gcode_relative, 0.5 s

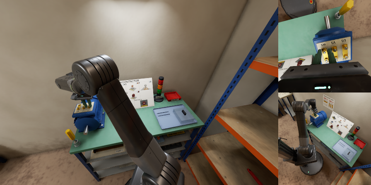R 253 570 245, 0 -1 -100, -46 89 -1, 21. Base. Camera -89 36 739, 75 31 -59, 38 -93 0

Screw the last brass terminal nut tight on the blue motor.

G91 G1 X0.2 Y0.1 Z0.6 A0.1 B0.1 C2.6 S6.1
